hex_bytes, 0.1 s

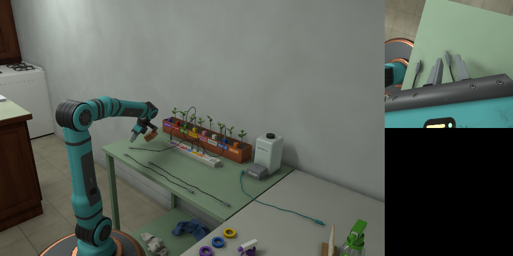R -351 752 1680, -49 87 12, 25 0 97, 27. Base. Camera 816, 0 37 93, 100 -1 0

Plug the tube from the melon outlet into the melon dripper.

7CA7F5875800800800C1C800800800
